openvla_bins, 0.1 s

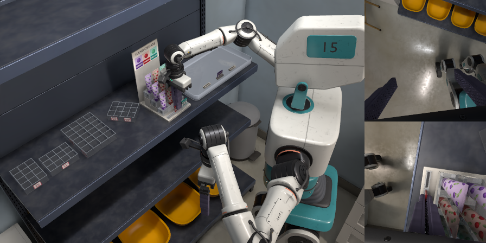R -20 -68 1549, 4 71 71, -73 -46 51, 3. L 92 225 1154, 4 71 70, 33 -67 66, 128. Base. Camera 2079, -4 -71 -70

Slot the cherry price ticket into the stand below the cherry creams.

128 128 128 128 128 128 25 128 128 128 128 128 128 255 128 128 128
